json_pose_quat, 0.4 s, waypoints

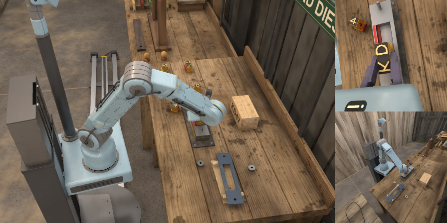R 522 -48 81, 10 69 -72, 99 -13 1, 26. Base. Camera 82 -1012 1084, 21 70 -68, 96 -28 0
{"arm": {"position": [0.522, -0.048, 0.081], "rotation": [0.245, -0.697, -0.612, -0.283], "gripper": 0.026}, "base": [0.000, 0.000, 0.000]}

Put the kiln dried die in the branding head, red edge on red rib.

{"arm": {"position": [0.522, -0.046, 0.068], "rotation": [0.249, -0.696, -0.613, -0.280], "gripper": 0.000}}
